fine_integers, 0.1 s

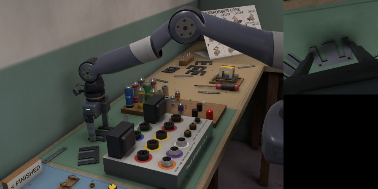R 701 164 813, 0 1 -100, 17 -99 -1, 95. Base. Camera 91 951 1329, 45 -82 -37, -89 -46 -7
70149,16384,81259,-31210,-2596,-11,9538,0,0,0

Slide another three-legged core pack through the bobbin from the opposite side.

70170,16342,82751,-31211,-2596,-11,8600,-6,-3,-3
